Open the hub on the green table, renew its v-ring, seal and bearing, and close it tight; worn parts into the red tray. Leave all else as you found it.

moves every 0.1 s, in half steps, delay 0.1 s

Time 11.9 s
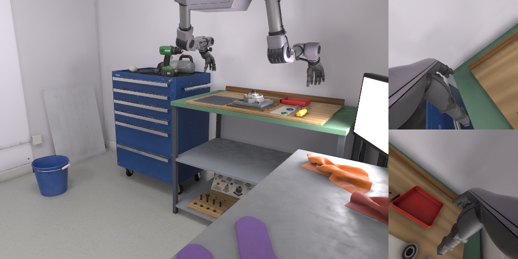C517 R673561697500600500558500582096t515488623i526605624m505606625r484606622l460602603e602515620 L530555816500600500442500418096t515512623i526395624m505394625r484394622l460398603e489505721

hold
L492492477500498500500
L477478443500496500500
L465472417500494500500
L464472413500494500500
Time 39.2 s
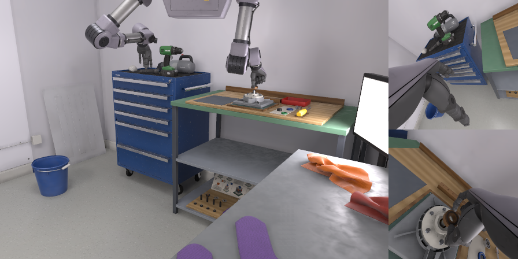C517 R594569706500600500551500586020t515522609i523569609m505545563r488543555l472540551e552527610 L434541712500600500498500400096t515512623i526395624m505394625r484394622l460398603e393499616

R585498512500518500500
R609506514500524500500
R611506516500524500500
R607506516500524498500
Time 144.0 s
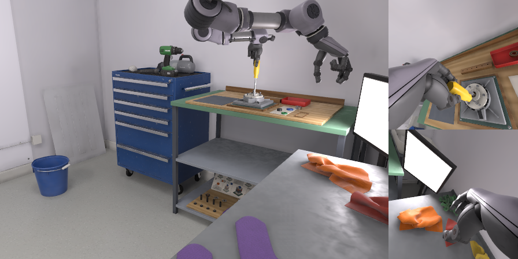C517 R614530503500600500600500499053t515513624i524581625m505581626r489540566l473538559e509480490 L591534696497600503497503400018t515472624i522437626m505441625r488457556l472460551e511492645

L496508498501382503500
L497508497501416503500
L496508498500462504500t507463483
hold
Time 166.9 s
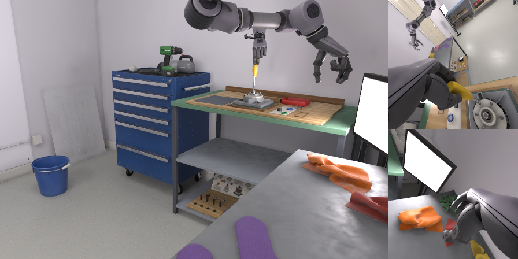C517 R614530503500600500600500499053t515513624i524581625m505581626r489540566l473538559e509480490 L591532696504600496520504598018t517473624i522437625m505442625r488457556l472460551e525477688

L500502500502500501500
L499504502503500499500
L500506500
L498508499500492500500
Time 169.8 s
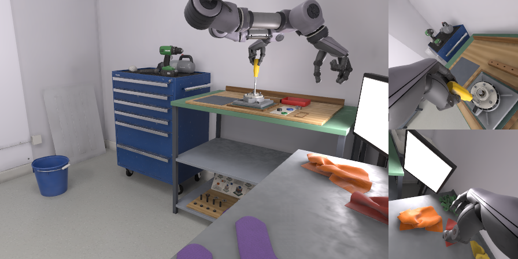C517 R614530503500600500600500499053t515513624i524581625m505581626r489540566l473538559e509479490 L591533696495600499562503422018t514472624i522437626m505441625r488457556l472460551e533488649

L501496498498548499500
L501498498498594499500t507462483m500512494
L498500499500618500500
L500500500502622501500
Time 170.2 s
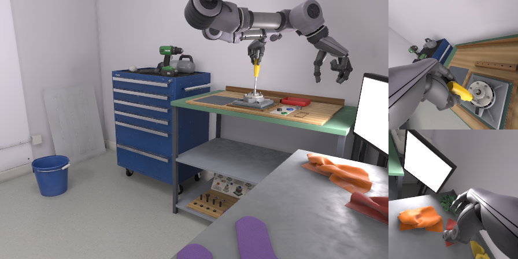C517 R614530503500600500600500499053t515513624i524581625m505581626r489540566l473538559e509479490 L591532696495600500521501402018t514472624i522437626m505441625r488457556l472460551e525490646

L502498501501620498500
L500498500501620498500
L498498499501622498500
L500498500499624497500
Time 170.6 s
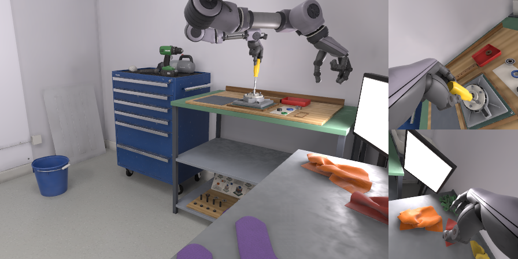C517 R614530503500600500600500499053t515513624i524581625m505581626r489540566l473538559e509479490 L591532696496600505438501422018t515472624i522437626m505441625r488457556l472460551e503492649

L500498500497622497500
L499496502499624497500
L497496501498622499500
L497498501496624498500
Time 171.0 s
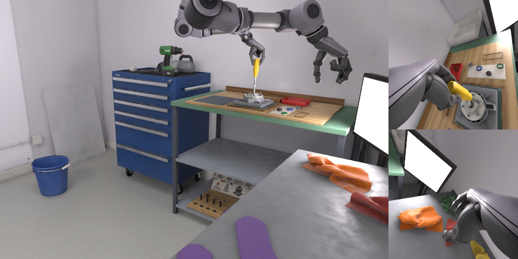C517 R614530503500600500600500499053t515513624i524581625m505581626r489540566l473538559e509479490 L591532696501600506400501499018t515472624i522436626m505441625r488457556l472460551e488485673

L499498502496622500500
L499496502496620500500
L499496502496622500500
L499496502497626501500
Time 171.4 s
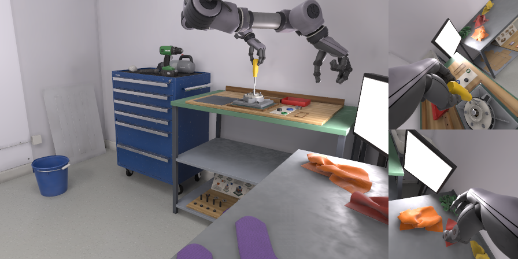C517 R614530503500600500600500499053t515513624i524581625m505581626r489540566l473538559e509479490 L591532696505600503436501577018t515472624i522437626m505441625r488457556l472460551e495475694

L502496501497624501500
L500496500497616501500
L500496500497574503500
L501498498498528504500
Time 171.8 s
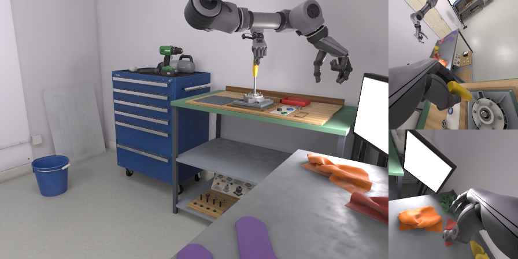C517 R614530503500600500600500499053t515513624i524581625m505581626r489540566l473538559e509480490 L591532696506600497515502599018t515472624i522437626m505441625r488457556l472460551e520477690

hold
L500498500
hold
hold
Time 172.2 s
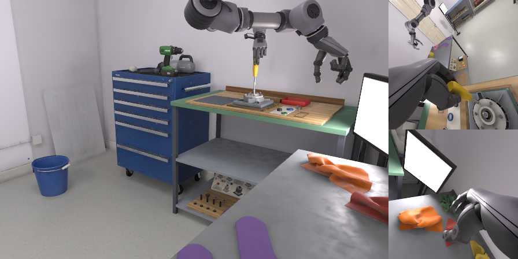C517 R614530503500600500600500499053t515513624i524581625m505581626r489540566l473538559e509480490 L591532696504600497520502598018t515472624i522437626m505441625r488457556l472460551e525477688

L500502500497500501500
L500506500
L500508500
L499506497500492500500
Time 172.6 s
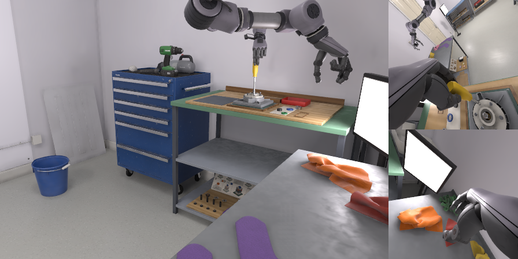C517 R614530503500600500600500499053t515513624i524581625m505581626r489540566l473538559e509479490 L591533696504600496520504598018t515472624i522437626m505441625r488457556l472460551e526477688

L498508499500450500500
L498508499500404500500
L496506500500382500500
L497508497498378499500
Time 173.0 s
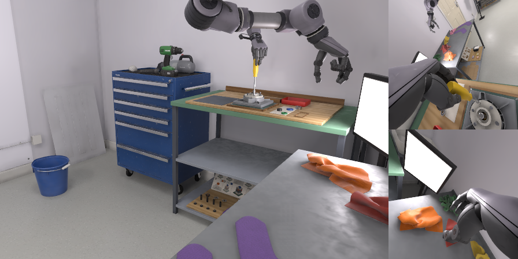C517 R614530503500600500600500499053t515513624i524581625m505581626r489540566l473538559e509479490 L591533696505600499475503597018t515472624i522437626m505441625r488457556l472460551e515476692

L497508497498376499500
L502498496499378497500
L502498496502380496500t511463483
L503498499502380496500t517463483m500515493
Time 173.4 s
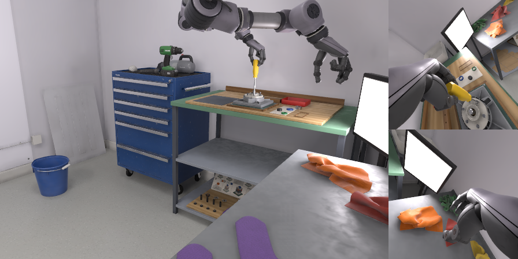C517 R614530503500600500600500499053t515513624i524581625m505581626r489540566l473538559e509479490 L591534696503600502410502543018t505471623i522439625m505439625r488457556l472460551e492476692

L502498501503378497500t523462483
L500496504504374500500t528462483m500516492
L501498498503372499500t505479490i499513496m500512494
L503500499503372499500i499514495
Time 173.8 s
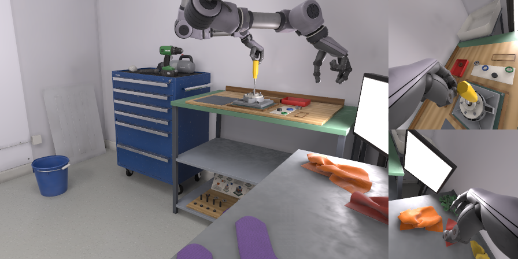C517 R614530503500600500600500499053t515513624i524581625m505581626r489540566l473538559e509480490 L591534696501600504410502458000t516453618i521448622m505449621r488457556l472460551e488487667

L502498501504376502500t504480490i499517493m500510495
L502498501504376502500t501512506i500497502m500495504r500503511l501502509
L503498499504386502500t501508506i500500502m500498504
L503498499504432502500t501505505i500502501m500500503r500501508
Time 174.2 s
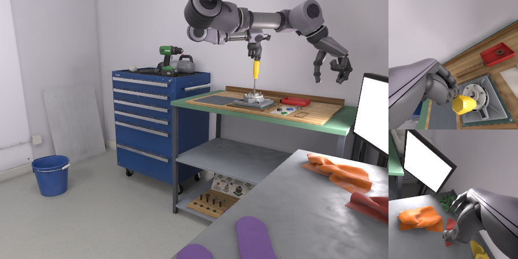C517 R614530503500600500600500499053t515513624i524581625m505581626r489540566l473538559e509480490 L591534696497600503477502403000t515455621i521446625m505449623r489460562l473462556e506492646

Lt500499502
L497500501501496503500t501488496i499509497m500506497r500500499l500500499
Lt503477490i499513495m500511494r500500497l500500497
Lt502482493i499510496m500508496
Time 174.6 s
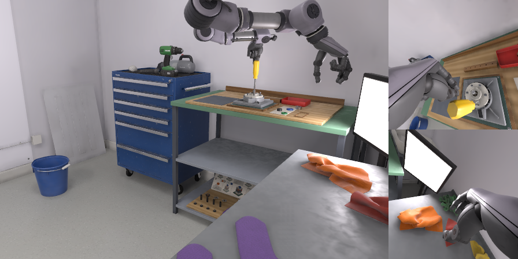C517 R614530503500600500600500499053t515513624i524581625m505581626r489540566l473538559e509480490 L591533696495600504495503400000t515457624i521449626m505450625r489460565l473462559e514492644

Lt502489496i499507497m500504498r500500497l500500498
Lt500498499i500503499m500499500r500500497l500500498
Lt500499499i500502499m500499500r500500497l500500498
Lr500499498l500499498
Lt500497499m500501500
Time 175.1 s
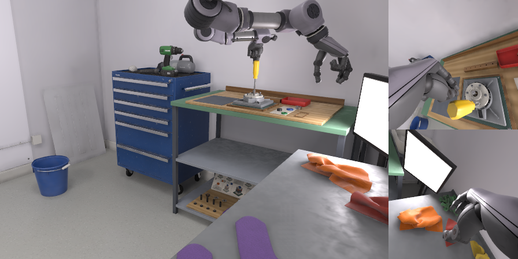C517 R614530503500600500600500499053t515513624i524581625m505581626r489540566l473538559e509479490 L591533696495600504495503400000t514458624i521448626m505450625r489460560l473462555e514492644

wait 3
Lr500500501
Ll500500501
L500490500
L500478500
L500470500m500501499
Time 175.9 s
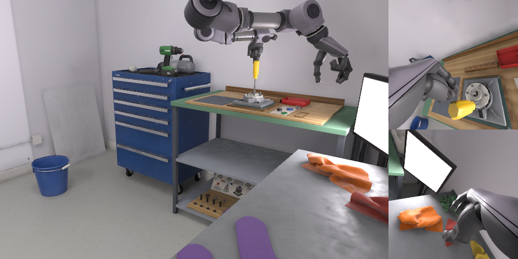C517 R614530503500600500600500499053t515513624i524581625m505581626r489540566l473538559e509479490 L591532696495600504496503400000t514458624i521448626m505450625r488459561l473461555e515492644

L500468500
L500468500
L500470500t501496499
L500478500
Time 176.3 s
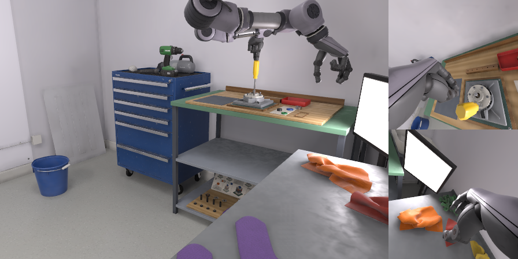C517 R614530503500600500600500499053t515513624i524581625m505581626r489540566l473538559e509479490 L591525696495600504495504400000t514458624i521448626m505450624r488459561l473461555e515492644

hold
L500498500
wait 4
L499500497
hold
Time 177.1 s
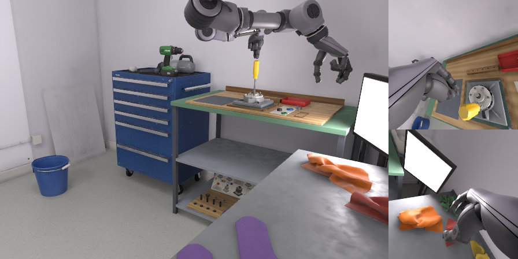C517 R614530503500600500600500499053t515513624i524581625m505581626r489540566l473538559e509479490 L591523696495600504495503400000t515458624i521448626m505450624r488459561l473461555e516492644

hold
hold
L500490500500524500500t500498499i500502499m500500501
L499482497500548500500t500509501i501491502m500489502r500500502l500501501
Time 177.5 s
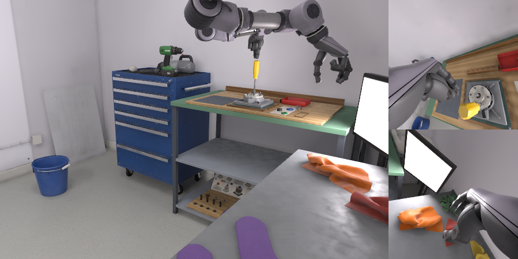C517 R614530503500600500600500499053t515513624i524581625m505581626r489540566l473538559e509479490 L591523696495600504495503400000t515458624i521448626m505450624r488459561l473461555e516492644

L498484490502560501500t500526501i502474502m500479502r500501504l500501503
L499494484505564504500t500533500i503467500m500470500r500501505l500501504
L498500481506566505500i502478498m500479499
L497502479506566505500i501490498m500485499
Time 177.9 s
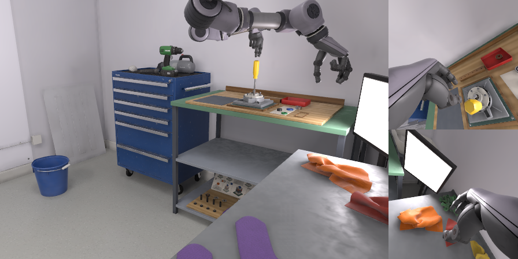C517 R614530503500600500600500499053t515513624i524581625m505581626r489540566l473538559e509479490 L591520694495600507456504410039t515480625i523424628m505429627r489460565l473462558e507492644

L495502478505566504500
L497502479504568506500t500501500
L496502480506568507500
L497500479506568505500
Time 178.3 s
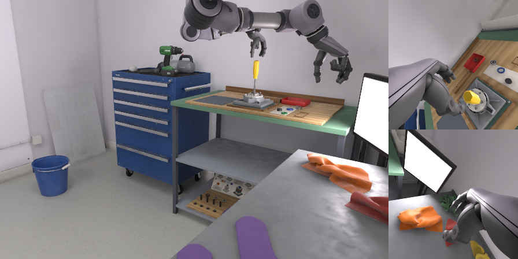C517 R614530503500600500600500499053t515513624i524581625m505581626r489540566l473538559e509479490 L590521690496599514419505442063t515492624i524415626m505415626r489460566l473462559e497492646

L495502478505566504500
L494502480504568506500
L496502480504566506500
L496502480504562506500
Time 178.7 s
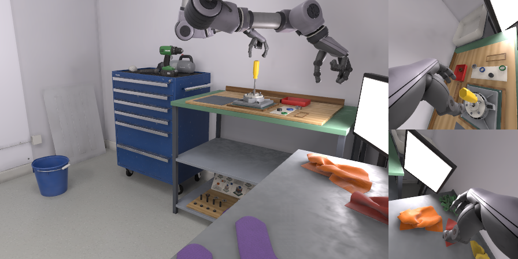C517 R614530503500600500600500499053t515513624i524581625m505581626r489540566l473538559e509479490 L589521685500598520401502488063t515492624i524415626m505414626r489460566l473462559e489490654

L497500488501540503500
hold
L500502500
hold
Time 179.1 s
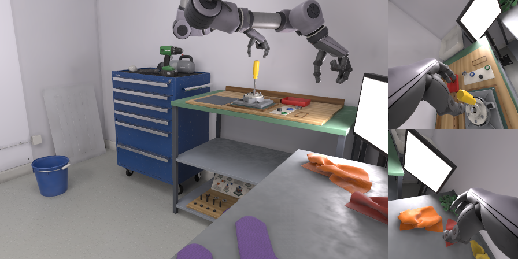C517 R614530503500600500600500499053t515513624i524581625m505581626r489540566l473538559e509479490 L589521683504598522402500518063t515492624i524415626m505414626r489460566l473462559e486488662

hold
hold
L499510502
L498520504
L498524504500502500500
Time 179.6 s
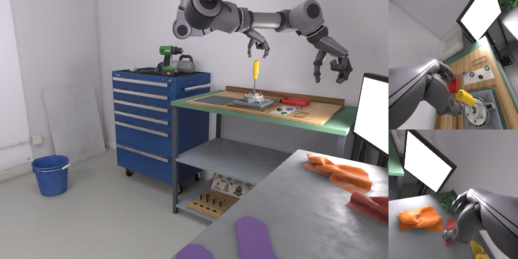C517 R614530503500600500600500499053t515513624i524581625m505581626r489540566l473538559e509479490 L589522683504598521402500518063t515492624i524415626m505414626r489460566l473462559e486488662

L498524504
L500524504
L500526504
L502526505
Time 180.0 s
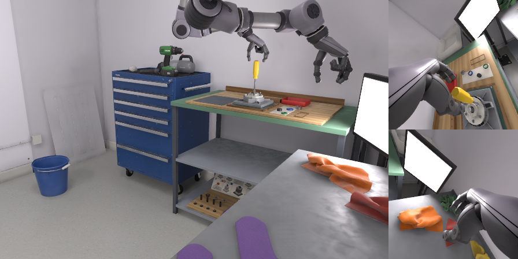C517 R614530503500600500600500499053t515513624i524581625m505581626r489540566l473538559e509479490 L589527684504598521402500519063t515492624i524415626m505414626r489460566l473462559e485488662

L502526505
L502524505
L500524504
L500514504
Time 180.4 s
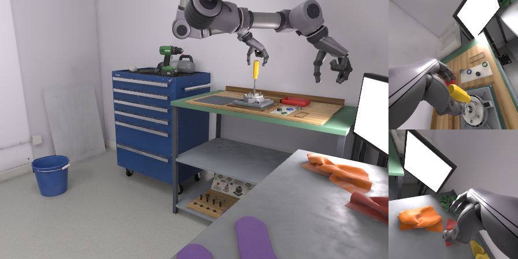C517 R614530503500600500600500499053t515513624i524581625m505581626r489540566l473538559e509479490 L589533685504598521402500519063t515492624i524415626m505414626r489460566l473462559e486488662

L499506502
L500500500
hold
Lt500498500i500501500m500502500
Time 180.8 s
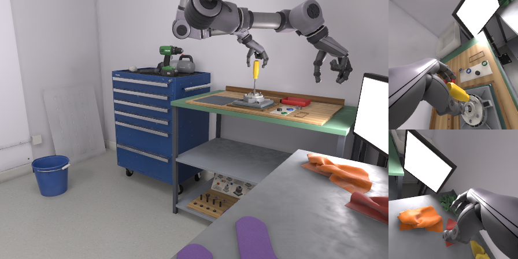C517 R614530503500600500600500499053t515513624i524581625m505581626r489540566l473538559e509479490 L589535686504598521402500519063t515492624i524415626m505414626r489460566l473462559e486488662

Lt500494500i500504500m500505500
Lm500505500
Lt500495500i500504500m500505500
Lt500496500i500505500m500505500
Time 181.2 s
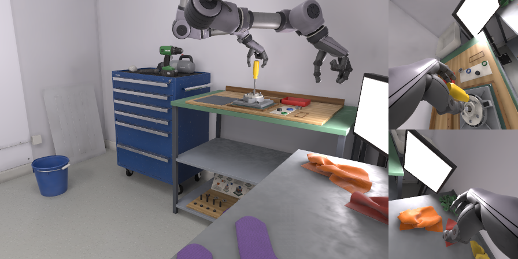C517 R614530503500600500600500499053t515513624i524581625m505581626r489540566l473538559e509479490 L589535685504598521402500519055t515488624i524418626m505419626r489460566l473462559e486488662

Lt500496500i500505500m500505500
Lt500496500i500505500m500506500
Lt500496500i499506500m500506500
Lt500496500i499506500m500506500
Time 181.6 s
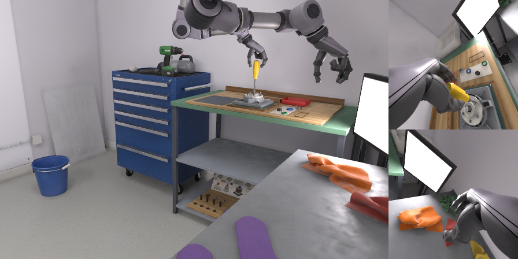C517 R614530503500600500600500499053t515513624i524581625m505581626r489540566l473538559e509479490 L589535685504598521402500519044t515483624i523423626m505425626r489460566l473462559e486488662

Lt500496500i499506500m500506500
Lt500496500i499506500m500506500
Lt500496500i499506500m500506500
Lt500496500i499506500m500506500
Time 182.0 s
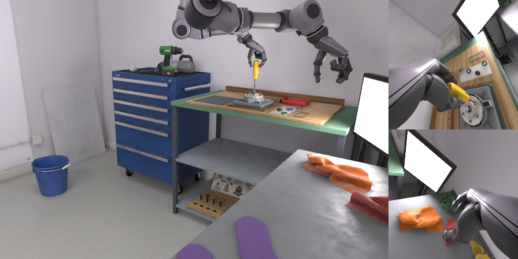C517 R614530503500600500600500499053t515513624i524581625m505581626r489540566l473538559e509479490 L589535685504598521402500519031t515478624i522431626m505433626r489460566l473462559e486488662

Lt500499500i499507500m500503500
Lt500501500i499507500m500500499
hold
Lt502482496i499507497m500509497r500500499l500500499
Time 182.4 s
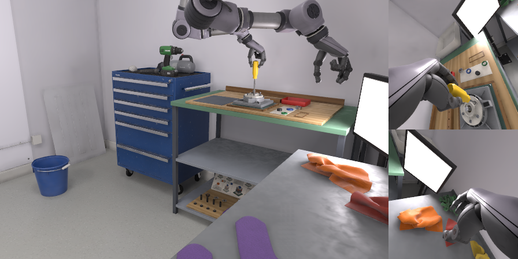C517 R614530503500600500600500499053t515513624i524581625m505581626r489540566l473538559e509479490 L589534685504598521402500519026t515478625i522438626m505436626r489460566l473462559e486488662

Lt503466489i499512494m500515494r500500497l500500497
Lt503470491i499512495m500512495
Li499513495m500513495r500500497l500500498
Lt503470490i499515495m500514494r500500497l500500498
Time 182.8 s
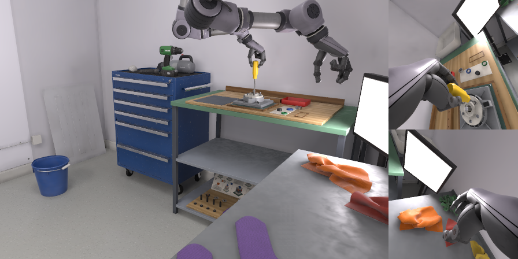C517 R614530503500600500600500499053t515513624i524581625m505581626r489540566l473538559e509479490 L589535685504598521402500519022t515476624i522439625m505438625r489460564l473462557e486488662

Lt503469489i499515494r500500497l500500498
Li499516494m500515493r500500497l500500498
L501500503t504468489m500516493r500499497l500499498
L502498510495500502500t504467488r500499497l500499498
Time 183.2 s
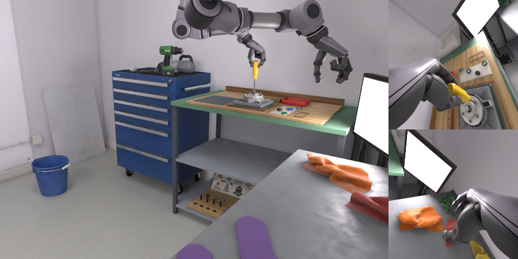C517 R614530503500600500600500499053t515513624i524581625m505581626r489540566l473538559e509479490 L589535685504598521402500519022t514475624i522439625m505438625r489460560l473462554e486488662

L505496518488500503500t504466487i499517493m500517492l500499498
L506496525485500504500r500499498l500499498
L505496527483500503500t504465487i499518493
L505496527483500503500t505463485i498519492m500518491r500499499l500499499
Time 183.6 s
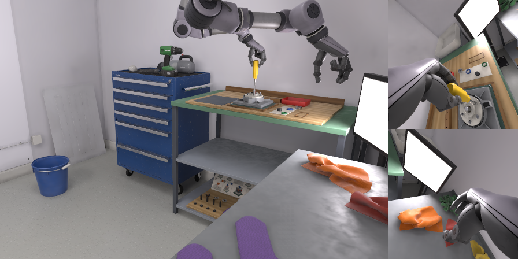C517 R614530503500600500600500499053t515513624i524581625m505581626r489540566l473538559e509479490 L590534688502599514402500519022t514475624i522439625m505438625r488459557l473461552e487486670

L505496528483500503500t505462484m500519491r500499499
L507498527483500503500
L505498527485500504500t505461483i498520491m500519490
L503496517490500502500m500520490
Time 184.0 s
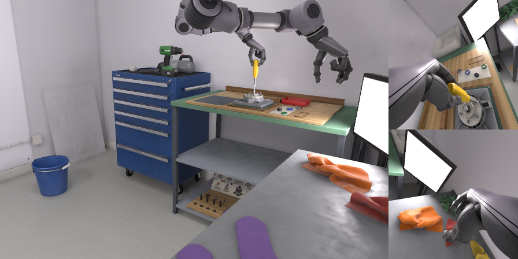C517 R614530503500600500600500499053t515513624i524581625m505581626r489540566l473538559e509479490 L591534694500600502402499519022t514475624i522439625m505438625r488457555l472460551e489481682

hold
hold
hold
L500498500500494500500
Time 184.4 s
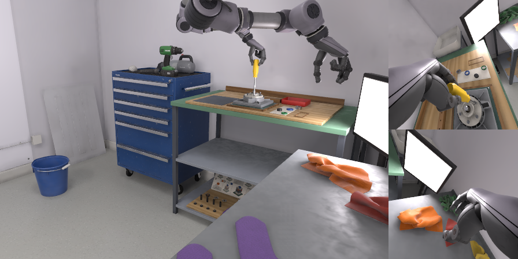C517 R614530503500600500600500499053t515513624i524581625m505581626r489540566l473538559e509479490 L591533696499600497402499519021t514475624i522439625m505438625r488457555l472460551e489479686

L500496500500490500500
L500496500500502500500
L500498500500514500500
L502496501500508500500
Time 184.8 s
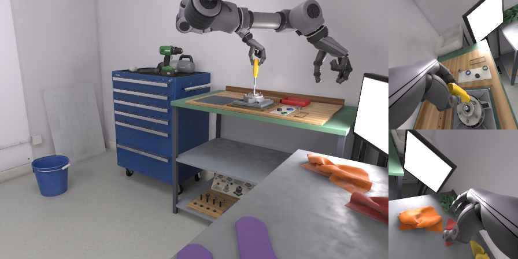C517 R614530503500600500600500499053t515513624i524581625m505581626r489540566l473538559e509479490 L591533695499600497401499517021t514475624i522439625m505438625r488457555l472460551e489479686

L500498500500498500500
L499500497500496500500
L500500500
hold
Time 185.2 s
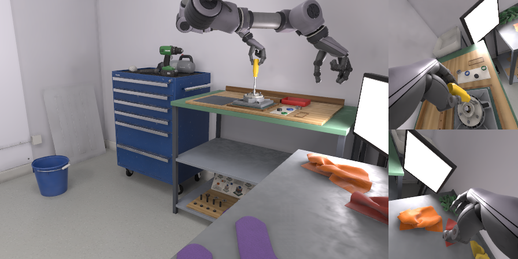C517 R614530503500600500600500499053t515513624i524581625m505581626r489540566l473538559e509479490 L591532696499600498402499519021t514475624i522439625m505438625r488457555l472460551e489479686

hold
L500494500
L500490500
L500488500
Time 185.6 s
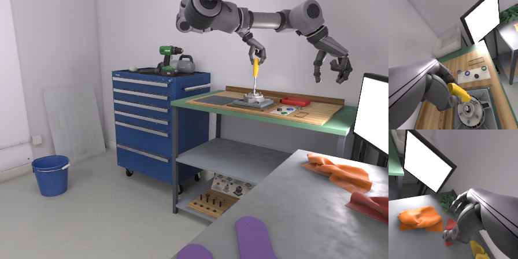C517 R614530503500600500600500499053t515513624i524581625m505581626r489540566l473538559e509479490 L591532696499600498402499519021t514475624i522439625m505438625r488457555l472460551e489479687

L500488500
L500492500
L500496500
hold
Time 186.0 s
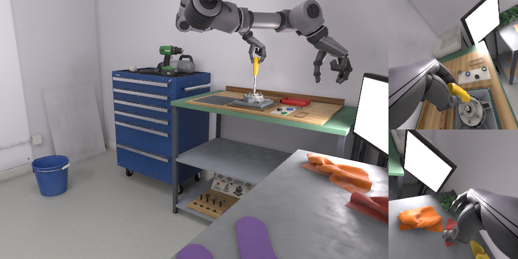C517 R614530503500600500600500499053t515513624i524581625m505581626r489540566l473538559e509479490 L591530696499600498402499519021t514475624i522439625m505438625r488457555l472460551e489478688

hold
L532502506502534501500
L564504514502570501500
L573498538501588498500
L550500560500588500500
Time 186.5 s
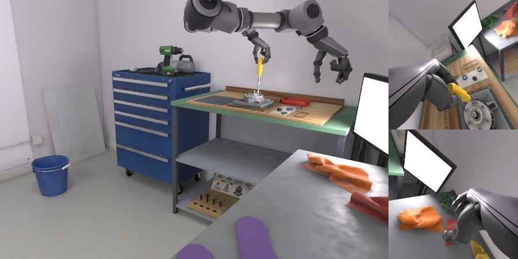C517 R614530503500600500600500499053t515513624i524581625m505581626r489540566l473538559e509480490 L600531698498600499413499549021t514475624i522439625m505438625r488457555l472460551e499479689

L516500575500588500500
L488498576500586500500
L457500562500586500500t506461483i498520492m500521489
L443502544500586500500
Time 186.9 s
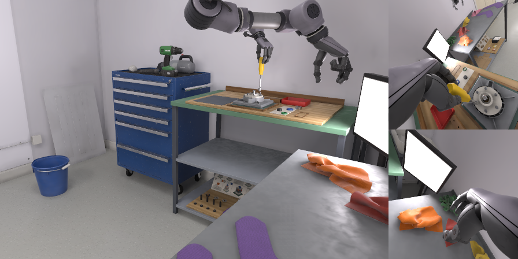C517 R614530503500600500600500499053t515513624i524581625m505581626r489540566l473538559e509480490 L601531713498600500459499591021t514475624i522439625m505438625r488457555l472460551e525472695

L457510522502586501500
L483512508501580503500
L499508497501552503500
hold
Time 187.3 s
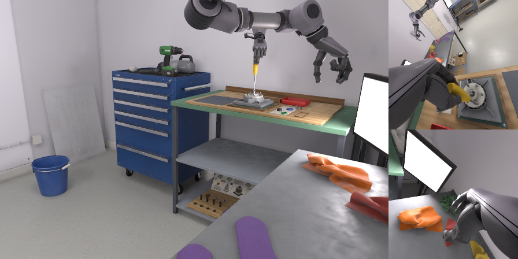C517 R614530503500600500600500499053t515513624i524581625m505581626r489540566l473538559e509480490 L594533717500600500517500599021t515475624i522439625m505438625r488457555l472460551e539467694

hold
hold
hold
L499504502499500502500
